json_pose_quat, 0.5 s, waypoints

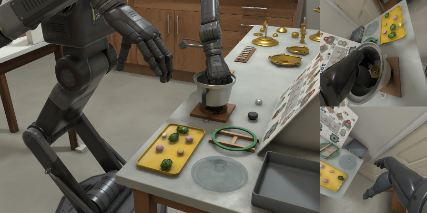R 424 -379 320, 0 0 -100, 100 0 0, 96, tips 15 -12 123, 21 106 124, 4 106 125, -13 107 122, -28 104 102. L 447 70 66, 6 3 -100, -50 86 0, 30, tips 15 -15 124, 15 -78 125, 6 -44 74, -10 -40 66, -21 -39 60. Base. Camera 766 -984 584, -40 80 -46, 90 44 -3
{"right": {"position": [0.424, -0.379, 0.320], "rotation": [0.001, -0.707, -0.708, 0.001], "gripper": 0.096, "thumb": [0.015, -0.012, 0.123], "index": [0.021, 0.106, 0.124], "middle": [0.004, 0.106, 0.125], "ring": [-0.013, 0.107, 0.122], "little": [-0.028, 0.104, 0.102]}, "left": {"position": [0.447, 0.070, 0.066], "rotation": [0.033, -0.261, 0.965, 0.007], "gripper": 0.030, "thumb": [0.015, -0.015, 0.124], "index": [0.015, -0.078, 0.125], "middle": [0.006, -0.044, 0.074], "ring": [-0.010, -0.040, 0.066], "little": [-0.021, -0.039, 0.060]}, "base": [0.000, 0.000, 0.000]}

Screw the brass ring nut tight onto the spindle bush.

{"right": {"rotation": [0.002, -0.707, -0.707, 0.000]}, "left": {"position": [0.448, 0.070, 0.065], "rotation": [0.029, -0.623, 0.781, 0.018], "thumb": [0.015, -0.016, 0.124], "middle": [0.006, -0.043, 0.074], "ring": [-0.010, -0.040, 0.065]}}
